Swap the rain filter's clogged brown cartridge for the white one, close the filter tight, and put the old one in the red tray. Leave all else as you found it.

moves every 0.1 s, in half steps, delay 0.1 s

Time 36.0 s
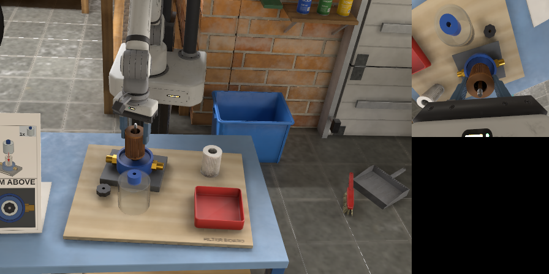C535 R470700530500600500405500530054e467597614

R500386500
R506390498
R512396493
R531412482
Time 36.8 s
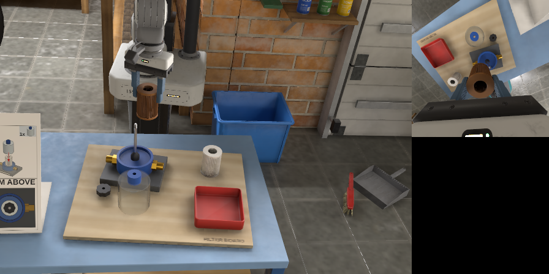C535 R482666523499600500405499530054e473597613

R598506444
R598514444
R595524443
R594536446
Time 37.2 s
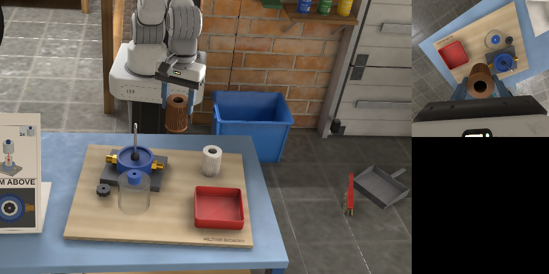C535 R502667511499600500405499530054e482609600

R589546448
R582558453
R573572457
R563586464
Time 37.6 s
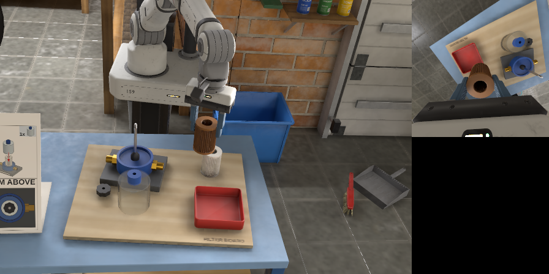C535 R520678501499600500405499530054e492625588

R549596472
R535600480
R523600488
R514588492
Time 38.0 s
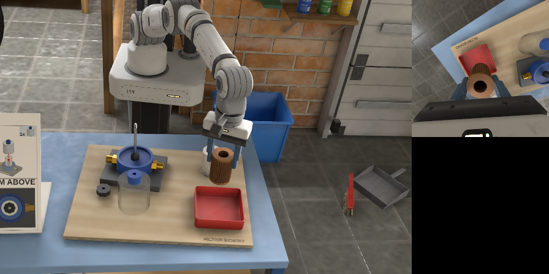C535 R529697496500600500405499530054e497637583

R507566497
R502540499
hold
hold
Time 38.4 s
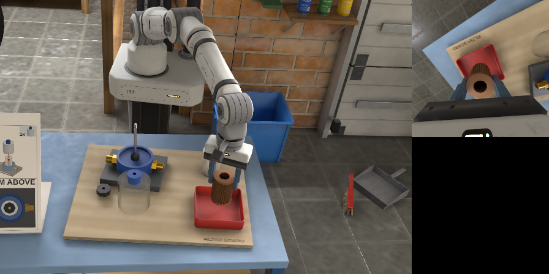C535 R531710495500600500405500530054e498640582

hold
hold
R500524500
R500548500
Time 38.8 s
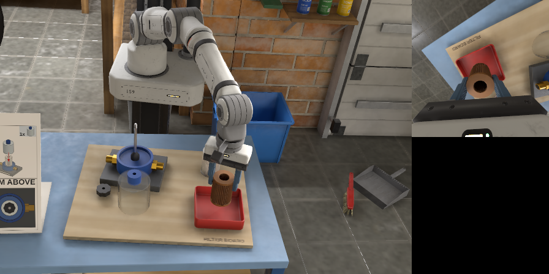C535 R531711495500600500405500530054e498640582

R501560502
R501548502
R499530503
R500514500499500498515
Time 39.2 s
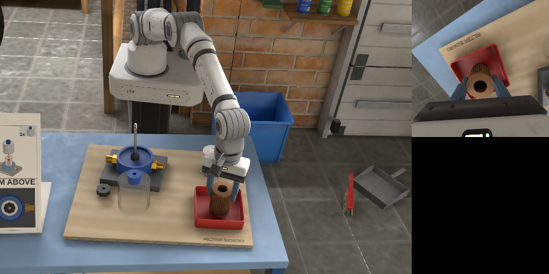C535 R531721495500600500405500530054e499643580

hold
hold
hold
hold
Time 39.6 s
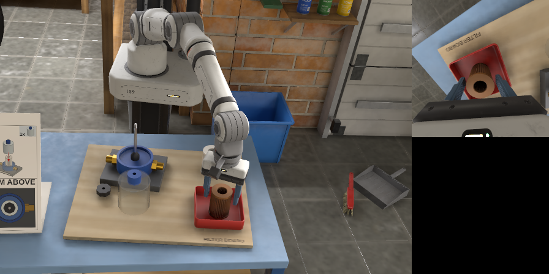C535 R531722495500600500405500530069e498643580

hold
R500476500
R498452501
R499424507
R497414519500500500505
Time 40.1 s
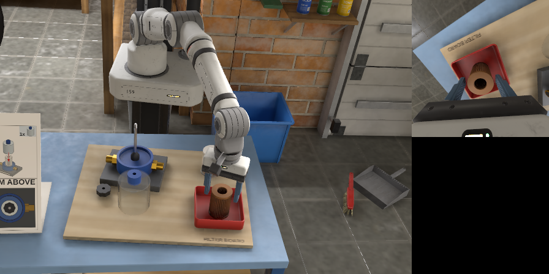C535 R531716495500600500405500530069e498639582

R494422546
R490440576
R487462600
R486480609
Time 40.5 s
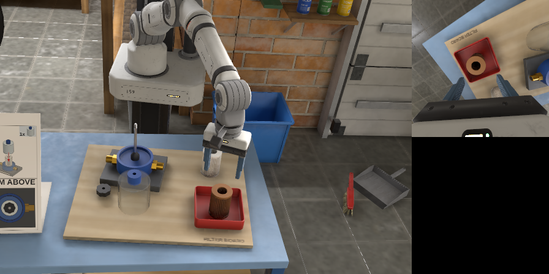C535 R529702506501600500405501530074e495620593

R483498612
R484508609
R486526602
R487540586
